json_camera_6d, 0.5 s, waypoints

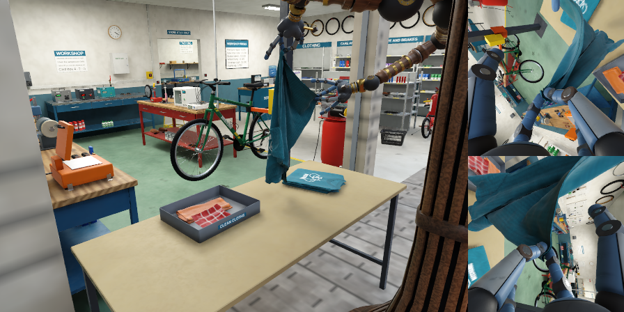R 472 -329 1766, -92 21 34, 9 -72 69, 0, tips 0 -10 182, 115 0 177, 0 8 183, -115 0 177. L 255 -539 1585, -11 50 86, 57 74 -36, 1, tips 0 7 178, 115 0 177, 2 -13 179, -115 0 177. Base. Camera 789, -3 -96 -29
{"right": {"position": [0.472, -0.329, 1.766], "rotation": [-0.386, -0.666, -0.638, 0.091, -0.716, 0.692], "gripper": 0.000, "thumb": [0.000, -0.010, 0.182], "index": [0.115, 0.000, 0.177], "middle": [0.000, 0.008, 0.183], "ring": [-0.115, 0.000, 0.177]}, "left": {"position": [0.255, -0.539, 1.585], "rotation": [0.816, -0.445, 0.369, 0.567, 0.741, -0.359], "gripper": 0.001, "thumb": [0.000, 0.007, 0.178], "index": [0.115, 0.000, 0.177], "middle": [0.002, -0.013, 0.179], "ring": [-0.115, 0.000, 0.177]}, "base": [0.000, 0.000, 0.000]}

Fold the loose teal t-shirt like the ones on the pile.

{"right": {"position": [0.483, -0.370, 1.747], "rotation": [-0.407, -0.627, -0.664, -0.152, -0.670, 0.726], "gripper": 0.000, "thumb": [0.000, 0.025, 0.155], "index": [0.115, 0.000, 0.177], "middle": [0.000, -0.044, 0.142], "ring": [-0.115, 0.000, 0.177]}, "left": {"position": [0.233, -0.499, 1.526], "rotation": [0.923, -0.349, 0.161, 0.381, 0.779, -0.498], "gripper": 0.000, "thumb": [0.000, -0.021, 0.157], "index": [0.115, 0.000, 0.177], "middle": [0.000, 0.029, 0.145], "ring": [-0.115, 0.000, 0.177]}, "base": [0.000, 0.000, 0.000]}
